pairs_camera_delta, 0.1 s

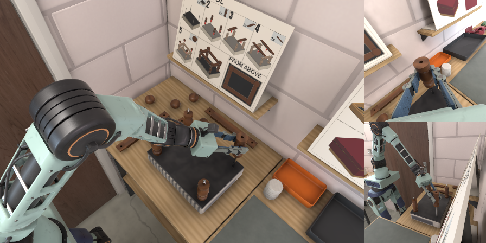R 190 76 823, 87 15 47, 19 77 -61, 33. Base. Camera 924, -1 -62 -79

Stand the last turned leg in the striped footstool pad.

position x=+1 y=+17 z=+23 rotation rx=-0.4 ry=-0.6 rz=+0.4 grip=-33 | base forward=+0 left=+0 turn_left=+0.0
